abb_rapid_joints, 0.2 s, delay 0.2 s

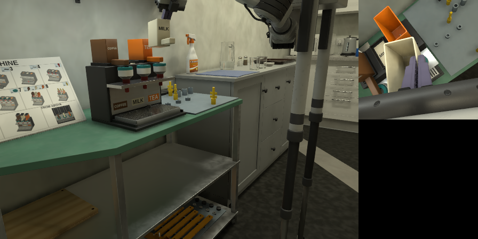R joints -107 101 62 104 61 78 21, 619 314 1186, 57 -20 -80, -41 -91 -6, 3. Torso joints 647. Base. Camera -147 1172 1103, 61 -74 -27, -78 -63 -3
MoveAbsJ [-107.4,100.7,62.2,104.1,61.5,77.6,21.4], vmax, fine, tool0;
g_MoveTo 2.5;
Set_torso [647.1];
Set_base [0.0,0.0,0.0];

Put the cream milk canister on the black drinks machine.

MoveAbsJ [-100.3,105.4,69.7,92.3,69.3,72.7,15.1], vmax, fine, tool0;
g_MoveTo 0.3;
Set_torso [649.7];
Set_base [0.0,0.1,0.0];
